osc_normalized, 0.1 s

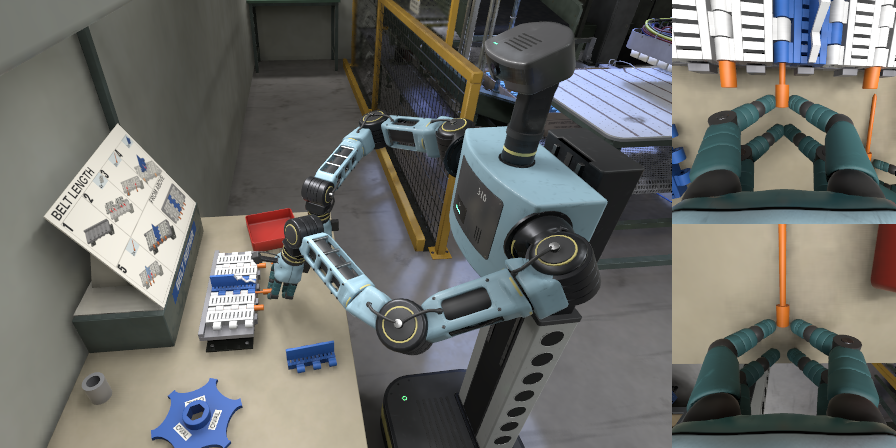R 426 -233 21, -1 0 -100, -3 -100 0, 14, tips 19 -16 131, 19 14 130, -19 11 130, -19 -12 130. L 548 -72 57, 32 -14 -94, -3 -99 14, 9, tips 19 11 131, 19 -15 131, -19 -6 130, -19 6 130. Base. Camera 504 678 816, -11 -80 -60, -99 13 1

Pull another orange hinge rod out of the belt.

[0.019, 0.001, 0.121, -0.004, -0.027, 0.000, 0.67, 0.000, -0.012, -0.001, 0.000, 0.000, 0.000, 0.000, 0.025, 0.003, 0.000, -0.014, 0.003, -0.096, 0.007, 0.000, 0.000, 0.000, 0.000, 1.00, 0.000, 0.000, 0.000, 0.000, 0.000, 0.000, 0.000, 0.000, 0.000, 0.000, 0.000, 0.000, 0.000, 0.000, 0.000]
